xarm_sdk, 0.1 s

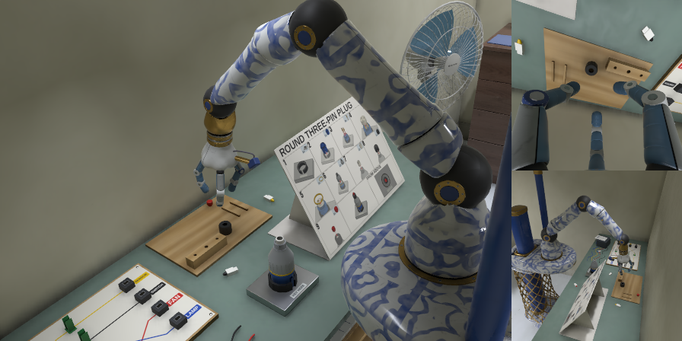R 603 42 147, 15 3 -99, 23 97 7, 57, tips 0 -37 147, 31 18 147, -32 18 147. Base. Camera -148 714 795, 58 -63 -51, -76 -64 -8
arm.set_servo_cartesian([602.8, 42.2, 146.7, 176.1, 7.8, 166.0])
arm.set_gripper_position(342)
arm.move_thumb(0.0, -36.8, 146.5)
arm.move_index(31.4, 18.4, 147.1)
arm.move_middle(-31.7, 18.4, 146.8)
base.move(0.0, 0.0, 0.0)

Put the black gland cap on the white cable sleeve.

arm.set_servo_cartesian([611.8, 32.2, 95.1, 179.4, 2.1, 174.7])
arm.move_thumb(0.0, -36.7, 146.8)
arm.move_index(31.4, 18.5, 147.0)
arm.move_middle(-31.5, 18.3, 146.7)
base.move(0.1, -0.1, 0.0)
